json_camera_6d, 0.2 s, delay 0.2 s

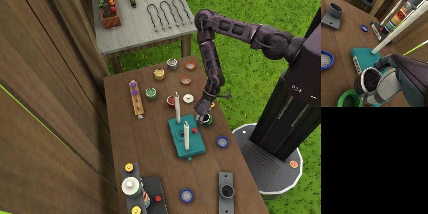R 210 52 1136, 10 54 83, -66 66 -35, 52, tips 13 6 104, 20 70 105, 5 70 105, -9 35 47, -18 35 43. Base. Camera 1099, -10 -54 -83
{"arm": {"position": [0.210, 0.052, 1.136], "rotation": [0.743, 0.514, -0.429, -0.662, 0.662, -0.351], "gripper": 0.052, "thumb": [0.013, 0.006, 0.104], "index": [0.020, 0.070, 0.105], "middle": [0.005, 0.070, 0.105], "ring": [-0.009, 0.035, 0.047], "little": [-0.018, 0.035, 0.043]}, "base": [0.000, 0.000, 0.000]}

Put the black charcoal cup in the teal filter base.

{"arm": {"position": [0.195, 0.053, 1.125], "rotation": [0.713, 0.542, -0.444, -0.693, 0.640, -0.332], "gripper": 0.037, "thumb": [0.014, 0.019, 0.103], "index": [0.019, 0.063, 0.104], "middle": [0.005, 0.063, 0.104], "ring": [-0.009, 0.035, 0.047], "little": [-0.018, 0.035, 0.042]}, "base": [0.000, 0.000, 0.000]}
